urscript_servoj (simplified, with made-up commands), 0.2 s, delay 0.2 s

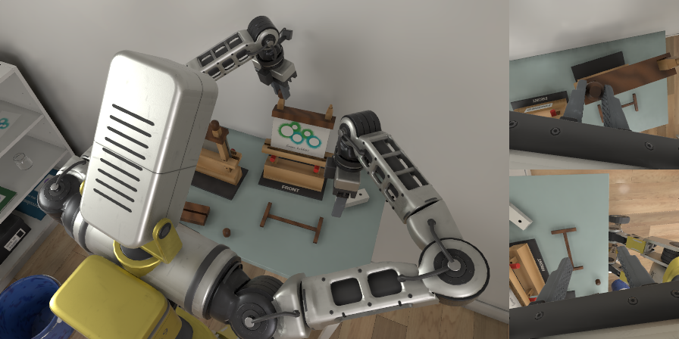R joints 130 55 -116 110 -61 97 124, 368 -252 302, -15 -3 -99, -95 -28 15, 64. L joints 95 1 -63 43 -108 95 23, 611 13 326, 23 -17 -96, -31 -95 10, 23. Torso joints 392. Base. Camera -99 -302 1006, 52 30 -80, 48 -87 -1
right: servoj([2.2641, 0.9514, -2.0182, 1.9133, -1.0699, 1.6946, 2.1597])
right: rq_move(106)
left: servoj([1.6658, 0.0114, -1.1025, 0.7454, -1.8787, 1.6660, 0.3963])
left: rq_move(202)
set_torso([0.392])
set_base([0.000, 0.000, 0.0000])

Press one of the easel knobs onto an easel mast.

right: servoj([2.2613, 0.9492, -2.0188, 1.9088, -1.0703, 1.6941, 2.1571])
left: servoj([1.6305, 0.0316, -1.1114, 0.7953, -1.8841, 1.6504, 0.4198])
left: rq_move(255)
